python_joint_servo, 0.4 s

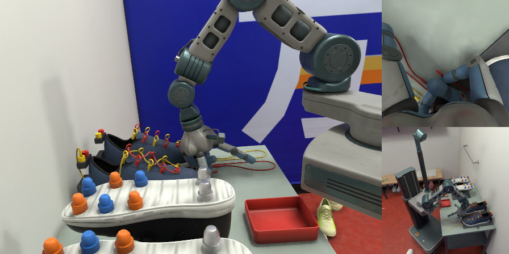R joints 14 -62 43 109 -1 42 3, 425 191 0, -17 -18 -97, 68 69 -25, 84, tips 0 -126 136, 8 0 130, 0 -24 98, -8 0 134. Torso joints 571. Base. Camera -122 708 433, 72 -60 -34, -66 -75 -7
arm.servo_j([0.249, -1.083, 0.755, 1.894, -0.016, 0.742, 0.048])
arm.gripper.move(0.084)
arm.move_thumb(0.000, -0.126, 0.136)
arm.move_index(0.008, 0.000, 0.130)
arm.move_middle(0.000, -0.024, 0.098)
arm.move_ring(-0.008, 0.000, 0.134)
torso.move(0.571)
base.move(0.000, 0.000, 0.000)

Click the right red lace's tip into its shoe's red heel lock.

arm.servo_j([0.250, -1.084, 0.703, 1.907, -0.017, 0.784, 0.049])
arm.move_index(0.001, 0.000, 0.125)
arm.move_ring(-0.001, 0.000, 0.132)
